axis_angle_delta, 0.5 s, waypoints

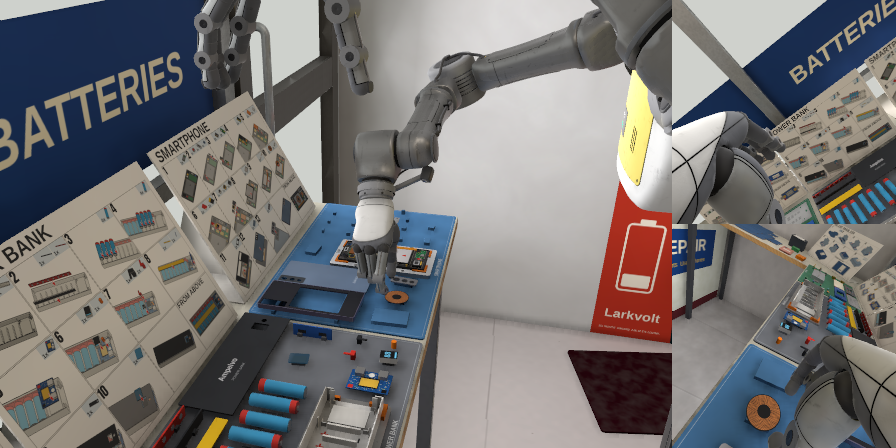R 478 75 892, -17 1 -98, 3 100 1, 27, tips 15 21 122, 17 80 124, 7 47 80, -11 44 72. L 483 505 1346, 0 0 -100, -100 0 0, 104, tips 9 10 133, 25 -112 135, 6 -113 135, -11 -113 131. Base. Camera 299 1016 1464, 25 -87 -43, -96 -27 -1

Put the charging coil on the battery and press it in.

right position: -1.5 0.4 -1.1; rotation: 0.99 0.13 -0.08 0.4; gripper: 2.7; thumb: 0.0 0.0 0.0; index: 0.0 0.0 0.0; middle: 0.0 0.0 0.0; ring: 0.0 0.0 0.0
left position: 0.0 0.0 0.0; rotation: -0.93 0.36 0.08 0.1
base: 0.0 0.0 0.0
